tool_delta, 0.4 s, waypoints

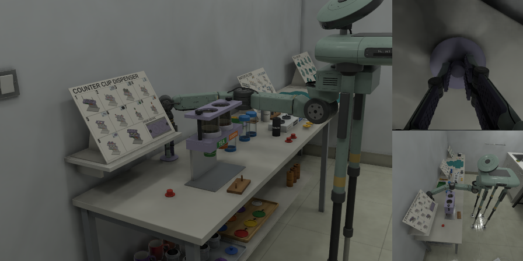R -158 652 1772, 0 100 0, 12 0 99, 20. Base. Camera 682, -1 29 96, 100 4 0

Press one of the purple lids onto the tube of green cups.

R444482374500500481489 B500500500
